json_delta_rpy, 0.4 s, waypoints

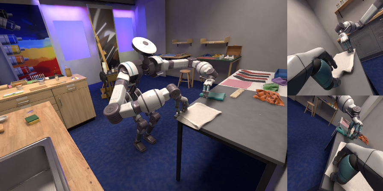R 636 -61 825, 1 1 -100, 9 100 1, 28, tips 21 34 153, 30 82 155, 6 82 154. L 693 218 876, 14 -40 -91, -31 85 -42, 38, tips 21 -29 153, 30 -87 154, 6 -87 154. Base. Camera 1176 -866 1407, -72 57 -41, 65 76 -8

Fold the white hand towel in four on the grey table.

{"right": {"position": {"x": -0.1, "y": 0.0, "z": -3.3}, "grip": 0.24, "thumb": {"thumb_x": 0.1, "thumb_y": -0.4, "thumb_z": 0.1}, "index": {"index_x": 0.0, "index_y": 0.1, "index_z": -0.5}, "middle": {"middle_x": 0.0, "middle_y": 0.2, "middle_z": 0.1}}, "left": {"position": {"x": 0.0, "y": 0.1, "z": -0.1}, "grip": 0.31, "thumb": {"thumb_x": -0.7, "thumb_y": -0.4, "thumb_z": -0.4}, "index": {"index_x": 0.0, "index_y": -0.1, "index_z": 0.0}, "middle": {"middle_x": 0.0, "middle_y": -0.6, "middle_z": 0.0}}, "base": {"forward": 0.0, "left": 0.1, "turn_left": 0.0}}
